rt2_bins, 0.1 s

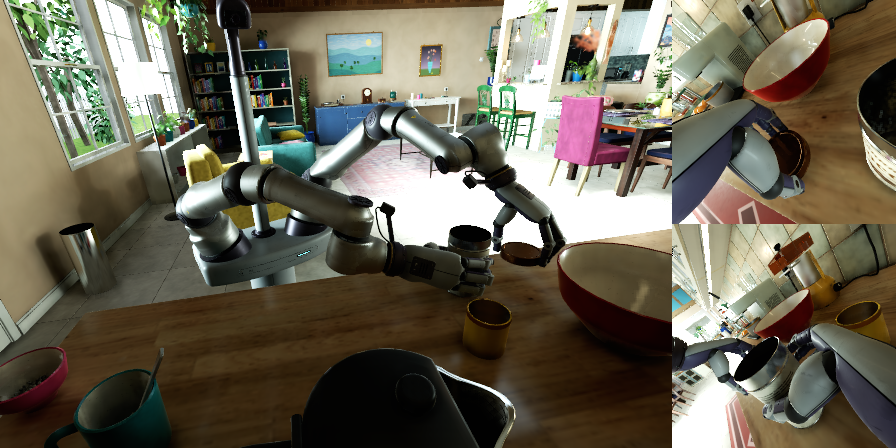R 696 187 71, -13 94 -32, 99 14 -1, 69, tips 17 7 137, 26 92 138, 5 93 138, -16 92 134. L 721 330 50, 0 0 -100, -96 -28 0, 76, tips 16 -8 137, 27 -100 138, 5 -102 138, -16 -94 134. Camera 1046 -317 415, -79 46 -41, 52 85 -5

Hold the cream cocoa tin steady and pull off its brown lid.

0 128 128 128 128 128 128 124 128 128 128 128 128 128 128 128 128 128 128 128 128 128 124 128 128 128 107 128 128 128 128 128 128 128 128 128 128 128 128
